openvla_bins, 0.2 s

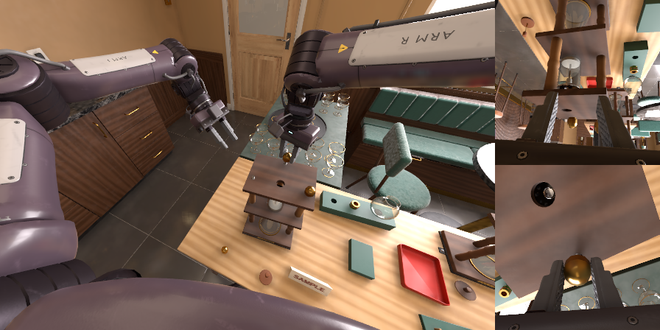R 123 -27 507, 0 65 76, -75 -50 43, 27. L -61 -77 539, 57 77 26, 59 -61 53, 40. Base. Head 11 49. Camera 744, 0 -65 -76

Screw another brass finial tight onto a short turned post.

128 130 131 128 128 128 0 128 128 128 128 128 128 92 128 128 128 128 128
